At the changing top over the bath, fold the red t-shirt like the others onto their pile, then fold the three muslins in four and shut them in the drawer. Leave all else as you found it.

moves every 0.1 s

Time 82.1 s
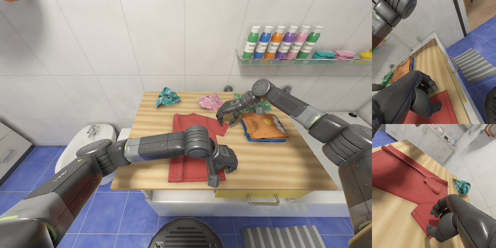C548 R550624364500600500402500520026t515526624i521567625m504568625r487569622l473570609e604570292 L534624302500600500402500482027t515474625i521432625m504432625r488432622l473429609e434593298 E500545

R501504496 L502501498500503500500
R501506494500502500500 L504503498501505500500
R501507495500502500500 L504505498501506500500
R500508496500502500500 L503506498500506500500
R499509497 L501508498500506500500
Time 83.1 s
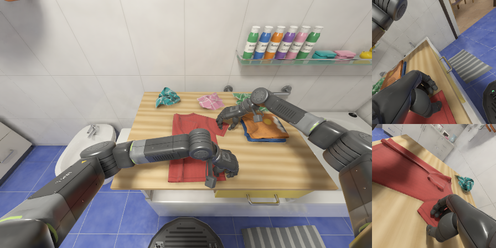C548 R551631362500600500403500523026t515526624i521567625m504568625r487569622l473570609e606573290 L537631302500600500400500496027t515474625i521432625m504432625r488432622l473429609e436595297 E500545

hold
hold
R499499499 L499500499
R499500499 L499501499
R499502499 L499502499
R500502499 L499502500
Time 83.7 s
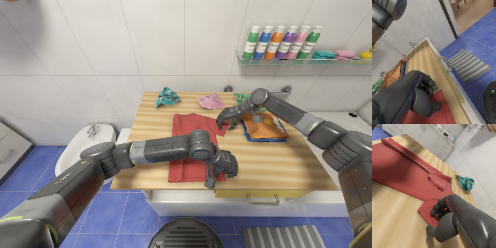C548 R551632362500600500403500523026t515526624i521567625m504568625r487569622l473570609e606574290 L536632301500600500400500496027t515474625i521432625m504432625r488432622l473429609e435595297 E500545

R500502499 L499502500
R499501499 L499502499
R499502499 L499502499
R499502499 L499503499
R500502499
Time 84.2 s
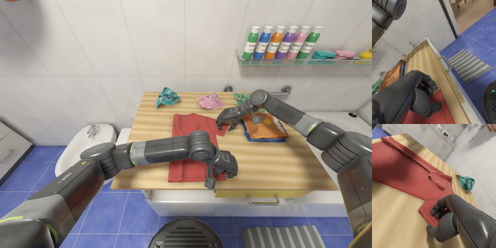C548 R551633363500600500403500523026t515526624i521567625m504567625r487569622l473570609e605574290 L537633302500600500400500495027t515474624i521432625m504432625r488432622l473429609e436596297 E500545

R500502499 L499502499
hold
R500502499i501501501m500501501
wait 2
R499503499t500504500i500496500m500496500r500495500l500495500 Lt501495500i500505500m500505500r500505500l500505500
R498502499i500495500m500495500 L497502500
R497502499i500495500m500495500r500495500l500495500 L496501500i500505500m500505500r500505500l500505500
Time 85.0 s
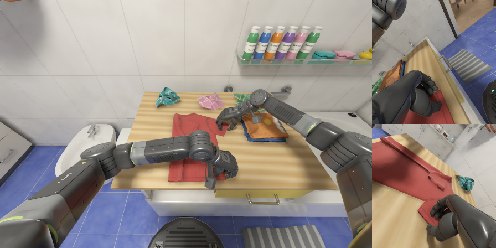C548 R550633363499600500403499523020t515529624i521564625m504564625r487565622l472566609e605575291 L536633302499600500400499495022t515473625i521435625m504436625r488435622l473433609e436596297 E500545

R497502499t500503500i500495500m500495500r500495500l500495500 L496501500t500495500i500505500m500505500r500506500l500505500
R497502499t500503500i500495500m500495500r500495500l500495500 L496502499t500496500i500505500m500505500r500505500l500505500
R497502499t500503500i500495500m500495500r500495500l500495500 L496501499t500496500i500505500m500505500r500506500l500505500
R497503499t500503500i500495500m500495500r500495500l500495500 L496502499t500495500i500505500m500505500r500506500l500505500
R497502500t500504500i500495500m500495500r500495500l500495500 L496502499t500495500i500505500m500505500r500506500l500505500
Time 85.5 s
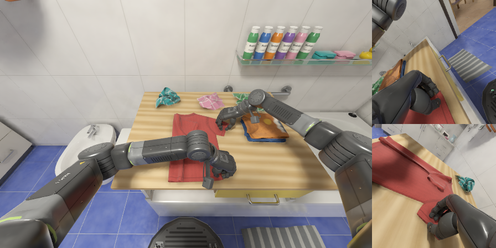C548 R549633363499600500403499523009t515533624i521557625m504557625r487558622l472559609e604575291 L535633302500600500400500495009t515467624i521442626m504443626r488443622l472440609e434596297 E500545

R497502499i500495500m500495500r500495500l500495500 L496501499t500495500i500505500m500505500r500506500l500505500
R497503499t500504500i500495500m500495500r500494500l500494500 L496502499t500495500i500506500m500506500r500506500l500505500
R498502499500500499500t500504500i500495500m500495500r500494500l500494500 Lt500495500i500506500m500506500r500506500l500505500
R499502499t500504500i500495499m500495500r500494500l500495500 Lt500494500i500507499m500506500l500505500
Rt500505500m500495500 L498502500t500493500m500505499l500505500
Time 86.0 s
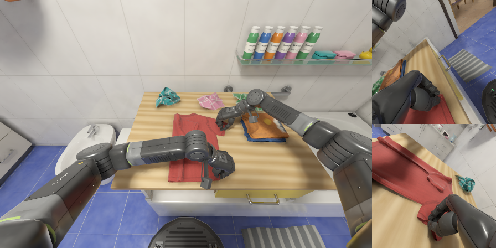C548 R548633363500600500403500523000t515536625i521550625m504550625r487549622l472551610e604575292 L534633302500600500400500495000t515463625i522448626m504449627r488452622l472448609e433596297 E500545

Rt500506500 Lt501488496i499508497m501505497
Rt500507499 Lt503472488i497517493m501509495
Ri500499500m500499500 L498502499t505459477i496525488m502513493
R500503499t501519493i499492497m500495498 L498502499t505456474i495526486m501514492
Rt504533484i498484493m501491495 Lt505458475i492523488
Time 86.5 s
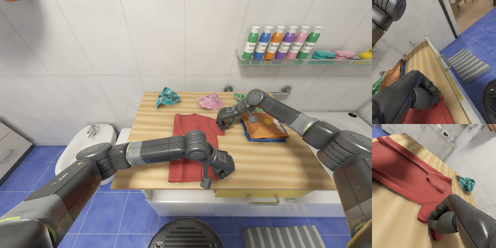C548 R547633363500600500403500523000t515539625i521548625m504548626r487547622l472549609e604575292 L534633302500600500400500495000t514459625i523450626m502452625r488453622l472451609e433596297 E500545

Rt506542475i497478488m501488493 Li494525487m503512493
Rt506540476m501488493
hold
hold
R500500499 L498500499500500499500
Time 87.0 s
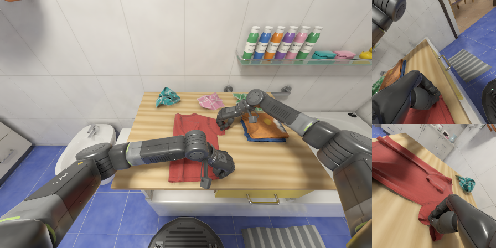C548 R547633363500600500403500523000t514545623i522549625m504547625r487547622l472549609e604575292 L534633302500600500400500496000t514458624i523450626m503451626r488453622l472451609e433596297 E500545

R499497499t507536478 L497498499
R497490499500499499500 L495494499500500498500
R494483499500498498500 L494491499500500496500
R491479499500497498500 L492488498500500495500m502516491
R489479499499497498500 L492488498500500494500t507465478i496522488
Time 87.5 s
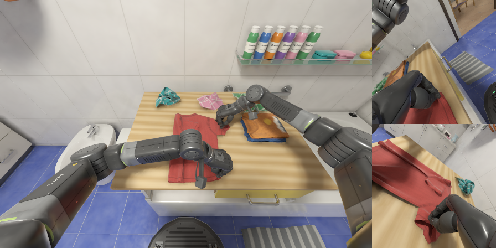C548 R545628363502600500402502521000t514546623i522549625m504547625r487547622l472549609e603572293 L532630302505600500400505496000t513451622i521455624m503448628r488453622l472451609e429596296 E500545

R488480499499497499500 L492490498500500494500t508467479
R487480500500497499500 L492492499500500494500
R486483499500497498500 L493492500500500495500
R486484499499497497500 L492492500500500495500
R484486499499497496500 L492493499500500494500
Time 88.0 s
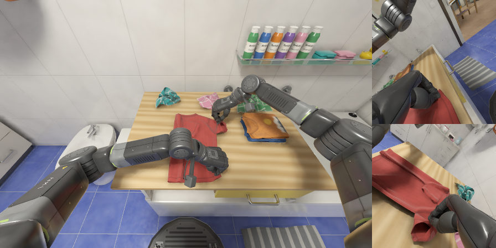C548 R540619363505600499401505516000t514546623i522549625m504547625r487547622l472549609e600568296 L529625301515599501401515496000t513451622i521455624m504448628r488453622l472451609e422596293 E500545

R481485500500498496500 L491494499500500494500
R480487499500498496500 L492495499500500495500
R480488499500498496500 L492495499500500495500
R480489499499498496500e484490511 L493496499500500495500
R481491499499498497500e486489509 L493498499501500495500
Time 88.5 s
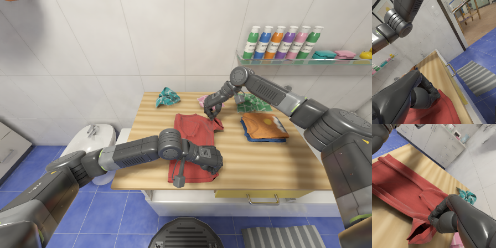C548 R530613363512599498401512512000t514546623i522549625m504547625r487547622l472549609e593564301 L525623301524597501403524496000t513451622i521455624m504448628r488453622l472451609e415597290 E500545

R485493499500498498500e489495506 L495499500
R490496499e492498504 L497499500500500498500
R496498499 L499499499
hold
R500499499500500500500
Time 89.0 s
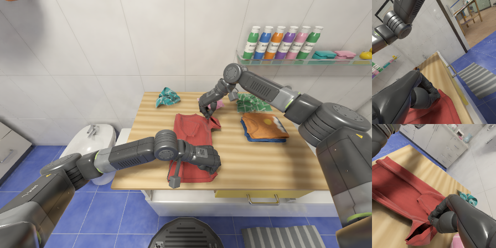C548 R526611363514599498402514510000t514546623i522549625m504547625r487547622l472549609e590562303 L524623302527596501404527496000t513451622i521455624m504448628r488453622l472451609e413598288 E500545

hold
hold
hold
R497499499500500499500 L499499499500500499500
R493499499 L498499499500500498500
R487499499500499498500 L496499499501500497500
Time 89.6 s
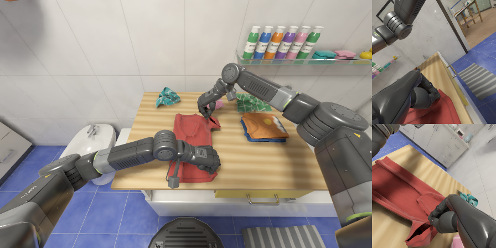C548 R525612363515599498402515510000t514546623i522549625m504547625r487547622l472549609e588562304 L524623302529596501404529496000t513451622i521455624m504448628r488453622l472451609e412598287 E500545

R482500500500498497500 L494499499501500496500
R478500500500498495500 L492499499501500495500
R476501499500499495500 L491499500500500494500
R477502499500499495500 L491500499500500494500
R478503499500498496500 L491500499500500494500
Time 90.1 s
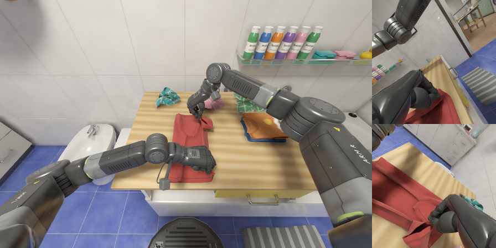C548 R515612363522597498403522507000t514546623i522549625m504547625r487547622l472549609e578561307 L521623302537593502407537496000t513451622i521455624m504448628r488453622l472451609e406599283 E500545

R480503499500499496500 L492500499501500494500
R481504499500499496500 L492501499500500494500
R482507499500499496500 L492501498500500494500
R482509500500500497500 L491502499500500494500
R483513500500500497500 L491505499501500494500
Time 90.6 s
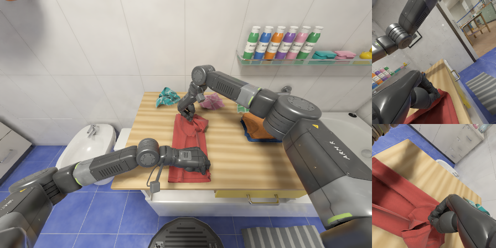C548 R505616364529596498405529506000t514546623i522549625m504547625r487547622l472549609e567561310 L516624302547588502412547496000t513451622i521455624m504448628r488453622l472451609e400599277 E500545

R483515499500500497500 L491507499501500494500
R485516499500500497500 L492509498500500495500
R488514499501500497500e483502501 L493508499500500495500
R492511499 L495507499
R496506499500500499500 L497504499500500498500
